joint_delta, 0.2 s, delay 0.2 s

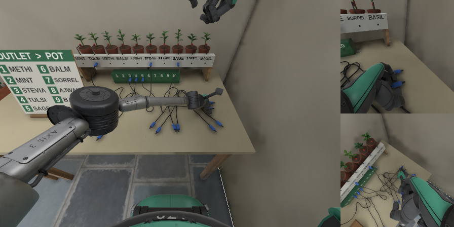R joints 117 31 -73 81 -85 103 -39, 547 -68 420, 19 69 -69, 20 -72 -66, 14, tips 17 27 106, 17 68 108, 7 44 74, -10 40 66, -21 40 59. L joints 82 -3 -105 59 -135 30 -79, 574 -221 12, -4 -57 -82, -100 6 1, 14, tips 17 -26 106, 17 -68 108, 7 -44 74, -10 -40 66, -21 -39 60. Torso joints 245. Base. Head 0 43. Camera 136 -1 493, 64 0 -77, 0 -100 0

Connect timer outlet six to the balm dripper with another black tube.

R502500501499501501500501t500499500i501500499m500500500r500500500l500500500 L463502538493462510483501t500500500i500500500m500500500r500500500l500500500 T499 B500500500
